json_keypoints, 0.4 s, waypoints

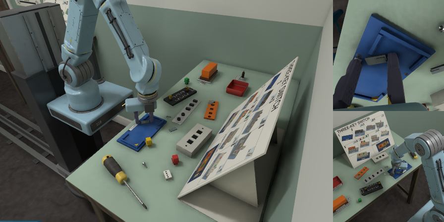R 474 -32 23, 0 0 -100, 74 67 0, 40. Camera 856 -500 513, -44 67 -61, 84 54 -2
{"arm": {"points": [473.9, -31.6, 142.8, 451.9, -52.2, 22.8, 496.3, -11.8, 22.8]}}

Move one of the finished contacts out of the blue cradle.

{"arm": {"points": [473.4, -31.4, 141.8, 456.6, -47.3, 21.8, 490.6, -16.3, 21.8]}}
